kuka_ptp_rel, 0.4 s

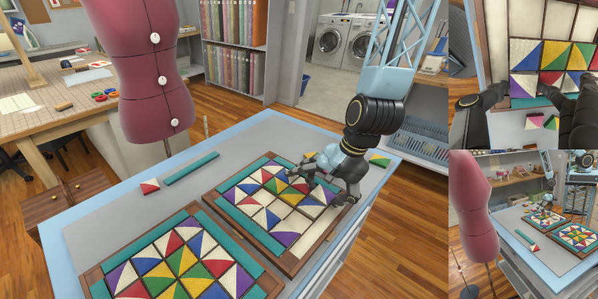R joints 66 51 19 143 28 -25 -47, 347 -285 51, 15 -10 -98, 81 -55 18, 54, tips 0 -39 176, 30 114 166, 0 38 179, -30 111 168. Torso joints 663. Base. Camera 499 240 563, 22 -78 -58, -97 -24 -5

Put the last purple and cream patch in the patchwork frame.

PTP_REL {A1 -0.20, A2 -3.07, A3 -0.25, A4 0.93, A5 0.62, A6 2.15, A7 -0.03}
GRIP(70.6)
SET_thumb({thumb_x 0.0, thumb_y -9.4, thumb_z -0.1})
SET_index({index_x 0.0, index_y 5.9, index_z -4.5})
SET_middle({middle_x 0.0, middle_y 9.1, middle_z -0.3})
SET_ring({ring_x 0.0, ring_y 6.5, ring_z -4.4})
